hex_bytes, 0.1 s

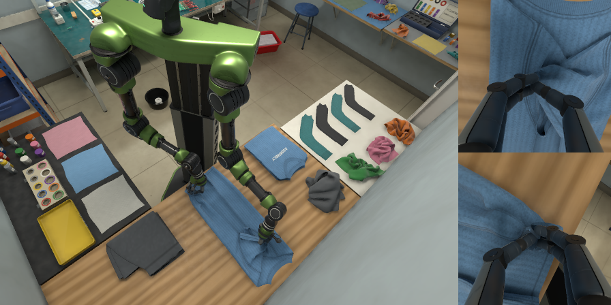R -113 1349 582, -26 94 -23, -93 -18 31, 0, tips 0 -6 141, 12 8 144, -12 8 144. L 279 1333 315, 14 98 -15, -74 0 -67, 0, tips 0 2 140, 12 -3 143, -12 -7 145. Base. Camera 2160, 6 84 54, 100 -7 0

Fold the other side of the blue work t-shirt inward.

800800800800800800FFF8008008008008008008008008008087F880D800800800FFF800800800800800800800800800800800800
